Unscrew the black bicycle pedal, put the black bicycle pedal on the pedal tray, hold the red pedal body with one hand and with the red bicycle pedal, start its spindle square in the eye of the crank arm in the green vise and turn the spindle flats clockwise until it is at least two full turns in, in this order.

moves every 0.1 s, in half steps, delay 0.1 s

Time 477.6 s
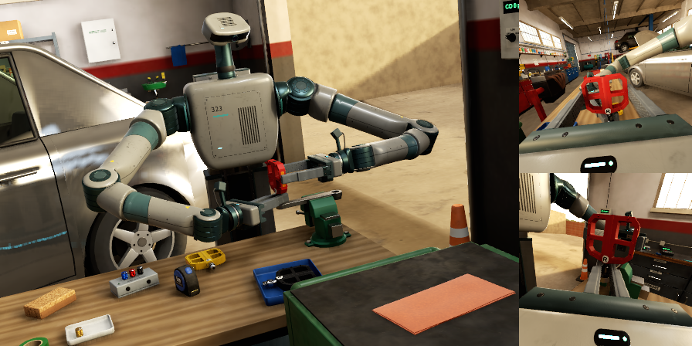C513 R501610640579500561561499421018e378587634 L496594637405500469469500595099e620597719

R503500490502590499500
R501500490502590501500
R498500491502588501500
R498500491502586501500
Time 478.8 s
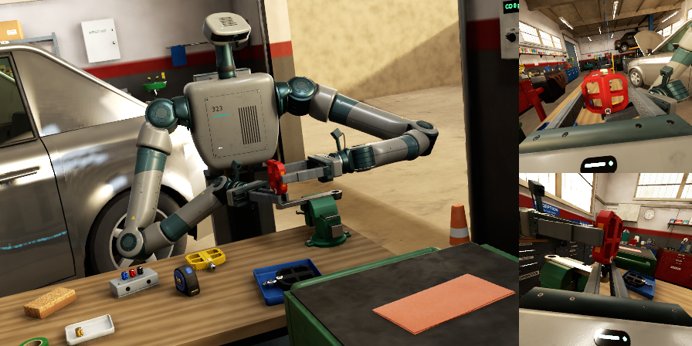C513 R500610634556499417417499444017e388651693 L496594637405500469469500595099e620597719

R488500499502562499500
R491500502502546499522
hold
R495498505502508499500
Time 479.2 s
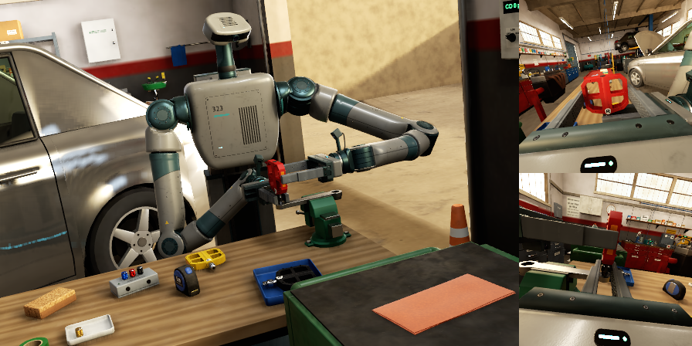C513 R499611633529499404404500471037e407657704 L496594637405500469469500595099e619597718

R499496502501484498500
R501496502500462500500
R505496504500440500500
R507496506500426500500
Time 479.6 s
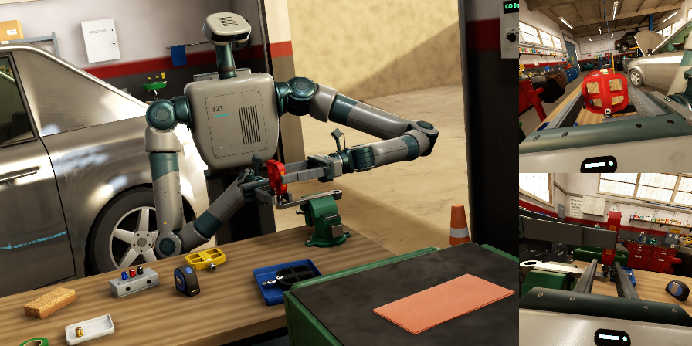C513 R500610634542499409409500458039e399656700 L496594637405500469469500595099e619597718

R508498508500416500500
R507498512500412500500
R504498514500410500500
R504498516500408500500
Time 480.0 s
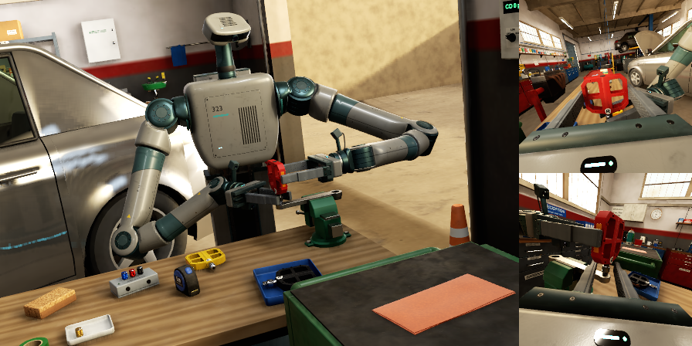C513 R501610635575499434434500425039e376644685 L496594637405500469469500595099e620597719

R500498515502410501500
R499498512502410501500
R497498512502412501500
R495496511500414500500
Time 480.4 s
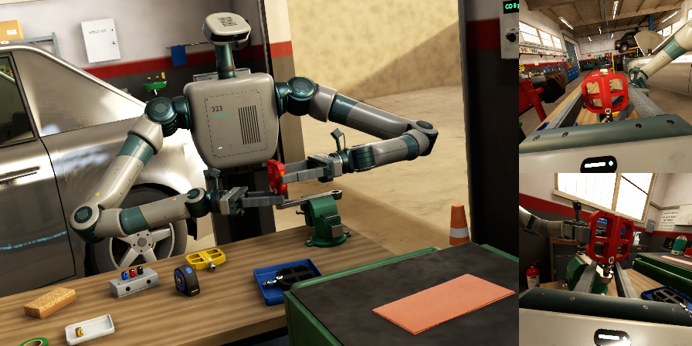C513 R503610637599499483483500401039e352611661 L496594637405500469469500595099e620597719

R493496510500414500500
R491498510499412502500
R492500512499410502500
R490500512497408503500e624430404
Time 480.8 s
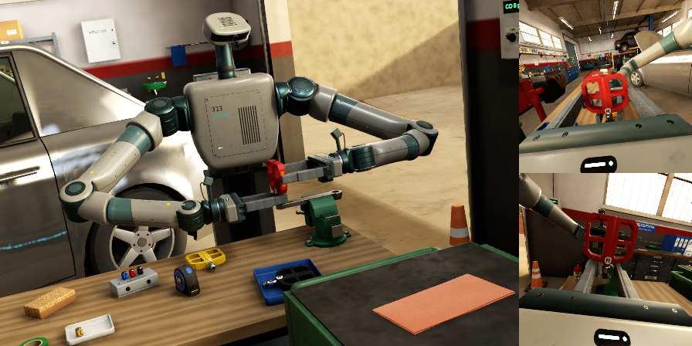C513 R502610639597498525525500403039e355596648 L496594637405500469469500595099e620597719

R490502514497408503500e649448413
R490500512497408503500e673460422
R490500512499414502500e681472438
R491502510498426501500
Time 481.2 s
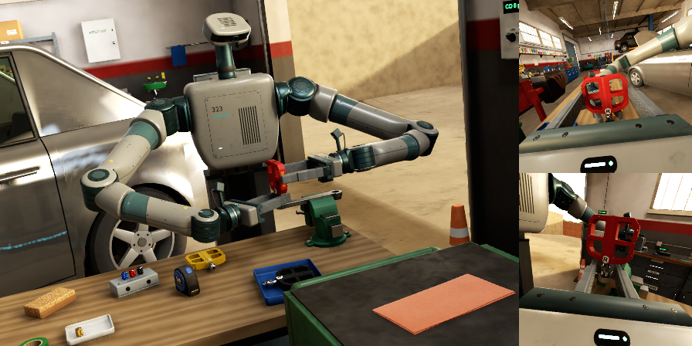C513 R501610640573499569569499427039e376586634 L496594637405500469469500595099e620597719

R492502508498446501500
R494502507498468501500
hold
hold
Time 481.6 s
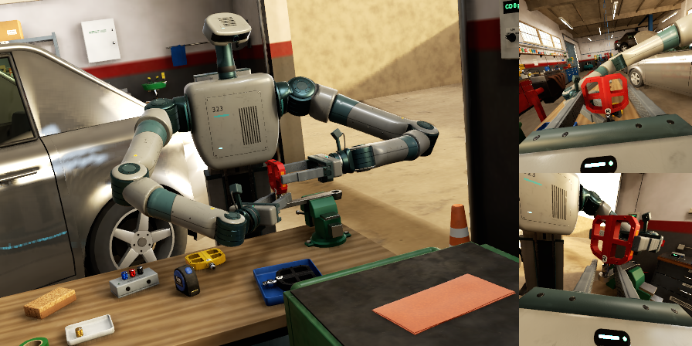C513 R500610641550500587587500450039e398584629 L496594637405500469469500595099e620597719

hold
hold
hold
R502498501500522500461
R504498499500546500500
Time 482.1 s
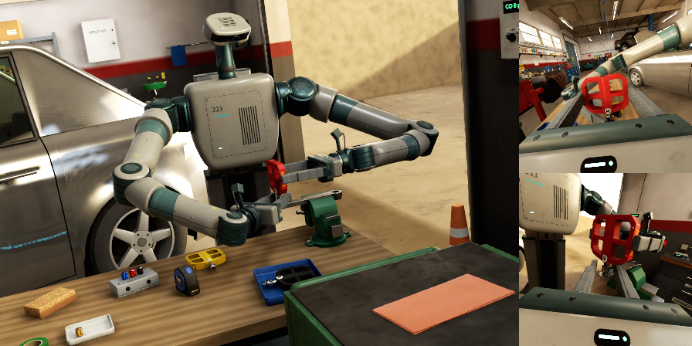C513 R500611641549500587587500451039e400584628 L496594637405500469469500595099e620597719

R504498495501572498500
R504498493501586498500e322522556
R505498491501592498500e329528571
R503498490502594501500
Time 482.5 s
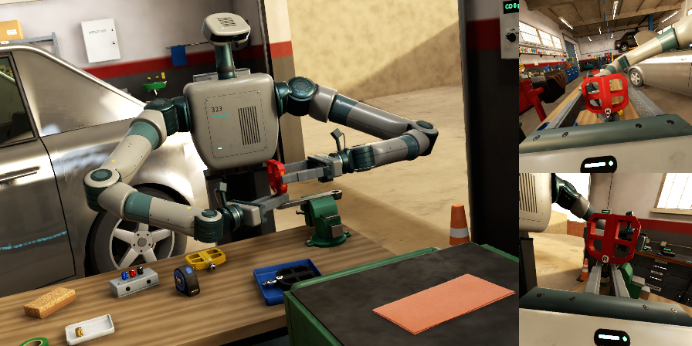C513 R502611640583500556556499417018e372587636 L496594637405500469469500595099e620597719

R501496490502594501500
R497496489502590501500
R496498491501586498500
R494498492501582498500
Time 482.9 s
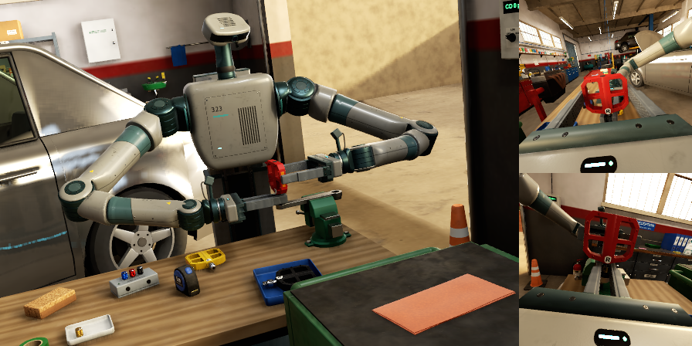C513 R503611638600500506506499400017e353599652 L496594637405500469469500595099e620598719

R494498492501582498500
R493498494502584501500
R491498493502586501500
R490498493501590498500
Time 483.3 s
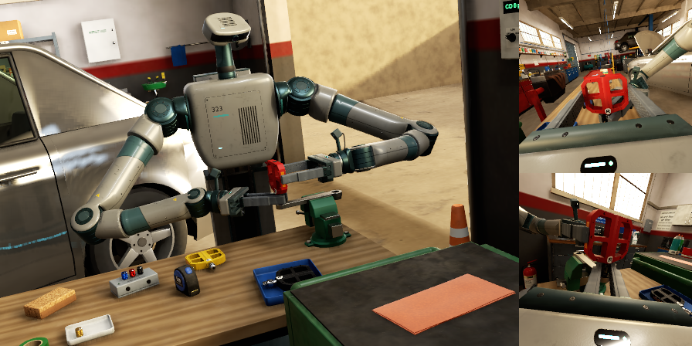C513 R502611636593500464464499407017e354619666 L496594637405500469469500595099e620598719

R489496495501592498500
R487496494501594498500
R487498496502588499500
R486498498503580497500e696580623
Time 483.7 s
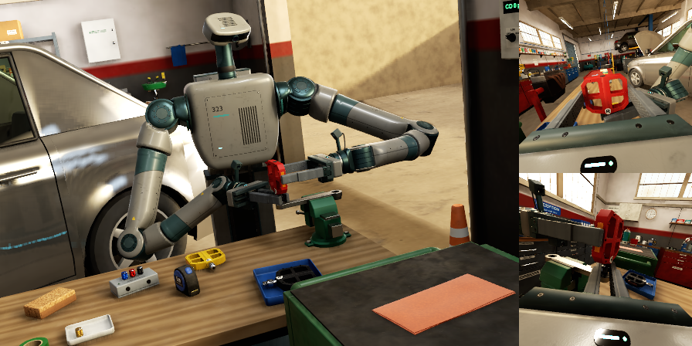C513 R501611634562499421421499438017e379647688 L496594637405500469469500595099e620598719

R487498501502564499500
R489498503502548499500
R492496506501528498522
R494496507501510498500
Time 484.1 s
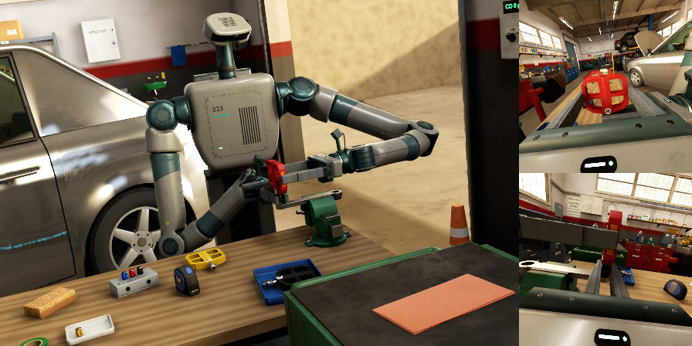C513 R499611633530500405405500470017e407658706 L496594637405500469469500595099e620598718

R498496508501486498500
R503498505500464500500
R505496504500442500500
R507498506500426500500
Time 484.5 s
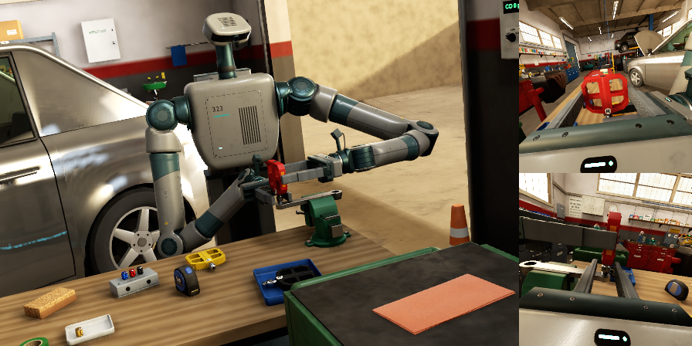C513 R500611634541500409409500459039e401657702 L496594637405500469469500595099e620598718

R506496508500416500500
R506498510500412500500
R505498512500410500500
R504498514500410500500
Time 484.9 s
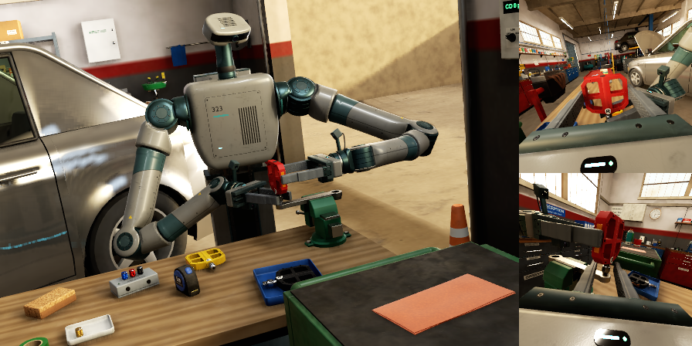C513 R501610635574499433433500426039e377645686 L496594637405500469469500595099e620598719

R501498513500412500500
R499498512502414501500
R495496511502418501500
R495496511500418500500
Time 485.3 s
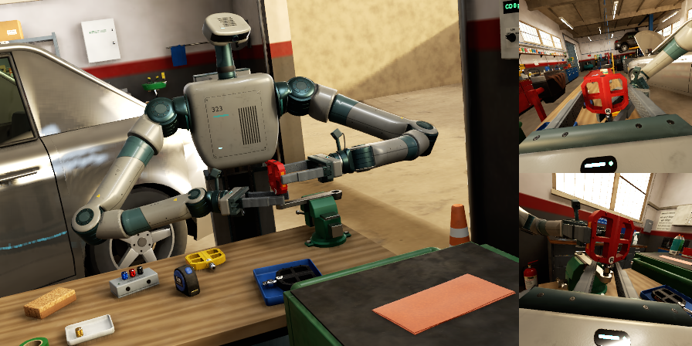C513 R503611637597499475475500403039e355620667 L496594637405500469469500595099e620598719

R493496510500418500500
R493498510499416502500
R493498510499412502500
R492500512497410503500e615418401
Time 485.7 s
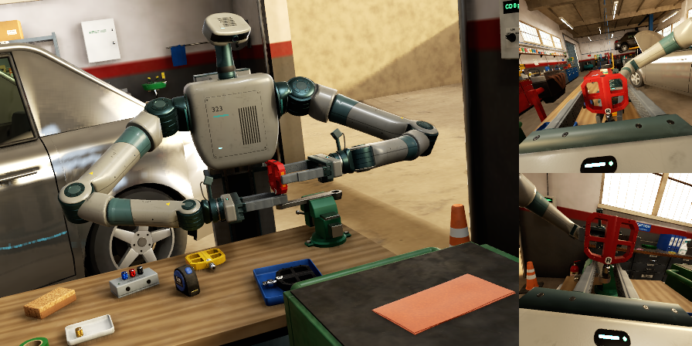C513 R502610639598498520520500402039e354597650 L496594637405500469469500595099e620598719

R490500512497408503500e642438409
R489500511497410503500e664454419
R489500511499412502500e681468432
R491500510499422502500e674480451
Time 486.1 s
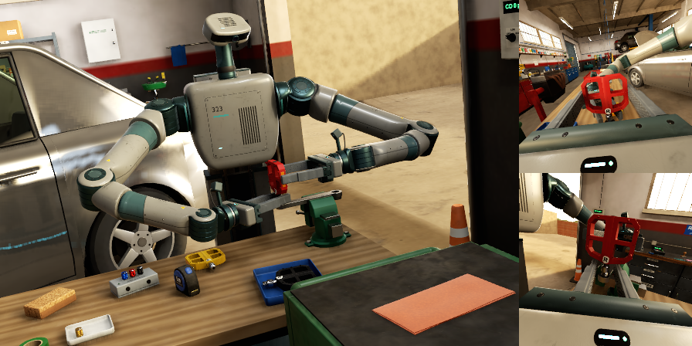C513 R501610640576499565565499424039e374586635 L496594637405500469469500595099e620598719

R492500508499436502500
R494500507498458501500
hold
hold
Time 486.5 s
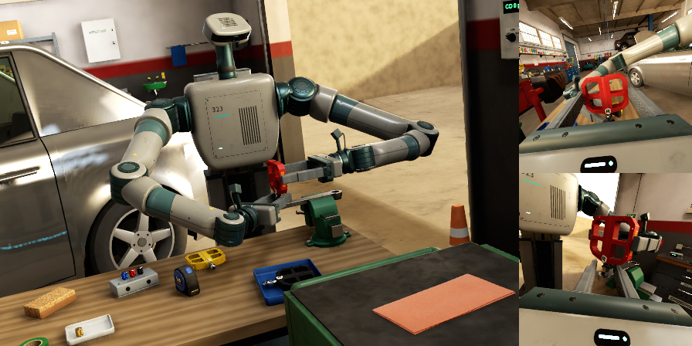C513 R500610641551500586586500449039e398583628 L496594637405500469469500595099e620598719

hold
hold
R502498501500522500461
R504498499500546500500
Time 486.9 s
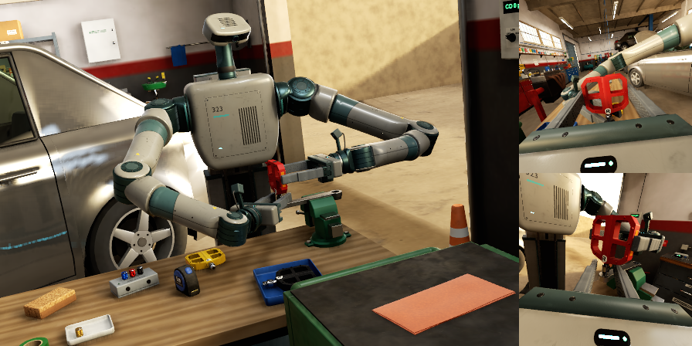C513 R500611641549500587587500451039e400583628 L496594637405500469469500595099e620598719

R503498497500572500500
R504498493501586498500e322522556
R505498491501592498500e329530571
R503498490501594498500e346542582
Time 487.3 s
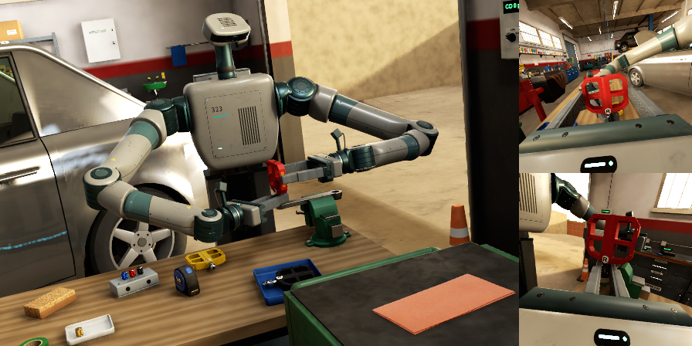C513 R502611640579500562562499421017e379585633 L496594637405500469469500595099e620597719

R501498490502594501500
R499498489502590501500
R496498491502584501500
R496500493502576501500
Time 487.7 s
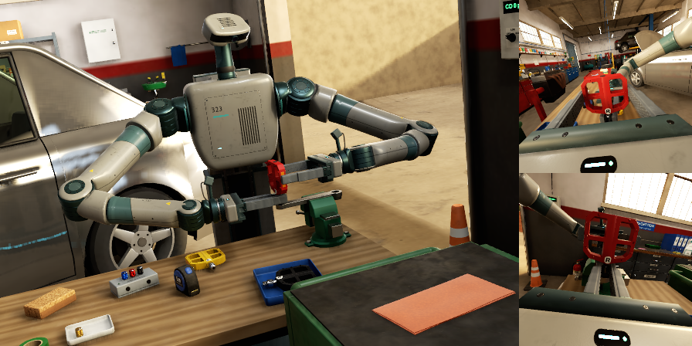C513 R503611638600499506506499400017e353599652 L496594637405500469469500595099e620598719

R495500495500574500500
R493500494500576500500
R493498494500580500500
R491498493501586498500
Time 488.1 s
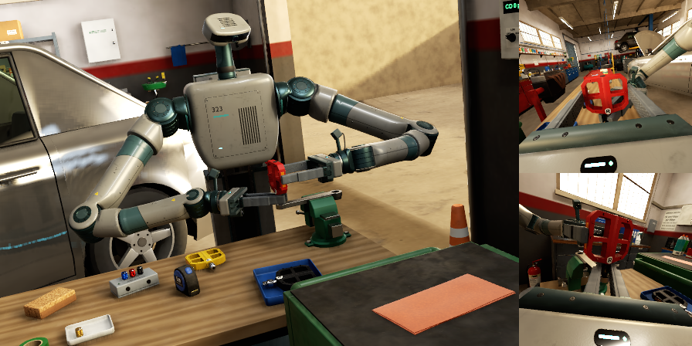C513 R502611636592500462462499408017e357625670 L496594637405500469469500595099e620598719

R490498493501590498500
R489498495501592498500
R487498496502590499500
R486498498503584497500
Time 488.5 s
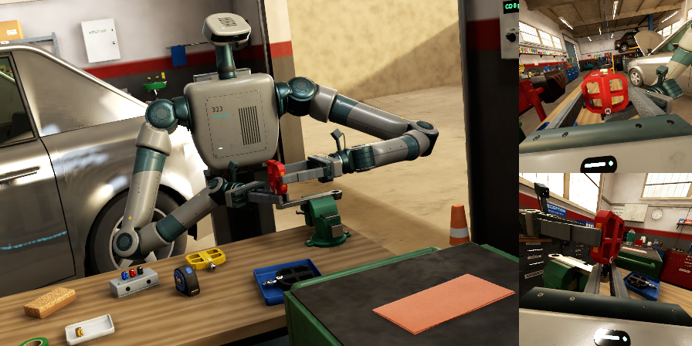C513 R501611634566499425425499434017e376646687 L496594637405500469469500595099e620598719

R485498500503572497500
R489498501502554499500
R491498504502536499522
R495498505501516498500
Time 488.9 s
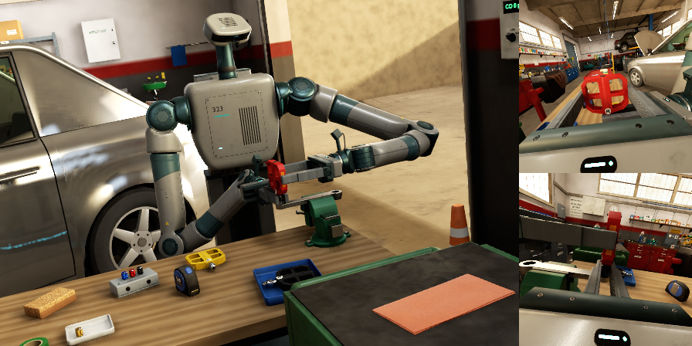C513 R499611633532499405405500468017e407659708 L496594637405500469469500595099e620598718

R496498505501498498500
R501498502500474500500
R503496503500452500500e381474419
R507496506500432500500
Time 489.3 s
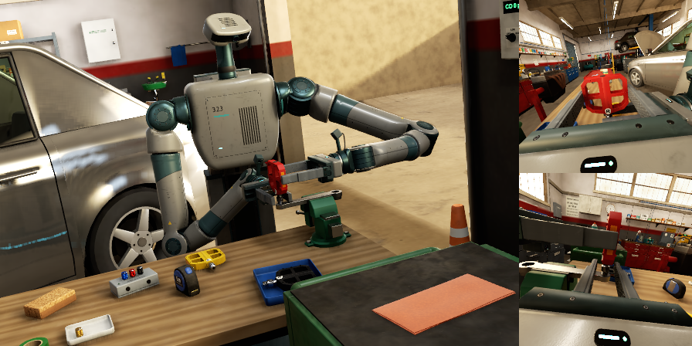C513 R500611634538500407407500462039e404658707 L496594637405500469469500595099e620598718

R506496508500420500500
R507498510500412500500
R507498512500410500500
R504498514500408500500
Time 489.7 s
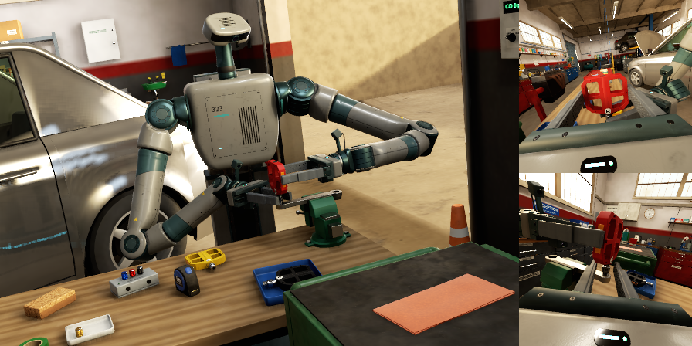C513 R501610635571499429429500429039e381649691 L496594637405500469469500595099e620598719

R500498515500410500500
R498498514500416500500
R495496511502422501500
R495496509500424500500
